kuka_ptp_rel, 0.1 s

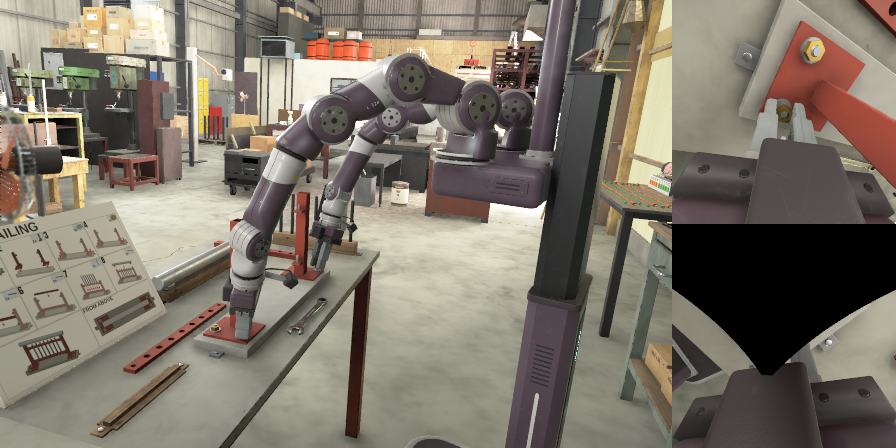R joints -19 87 7 61 40 18 -94, 521 21 48, 11 25 -96, 97 -25 4, 17. L joints 48 74 33 49 37 28 -50, 401 478 47, 22 -17 -96, 50 -83 26, 18. Torso joints 868. Base. Camera -258 1204 527, 51 -83 -24, -84 -53 5

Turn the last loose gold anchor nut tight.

R: PTP_REL {A1 -0.03, A2 0.39, A3 -1.09, A4 1.01, A5 0.94, A6 -0.43, A7 11.91}
R: GRIP(13.7)
L: PTP_REL {A1 0.08, A2 -0.65, A3 2.16, A4 -2.18, A5 -0.44, A6 0.63, A7 -12.16}
L: GRIP(14.1)
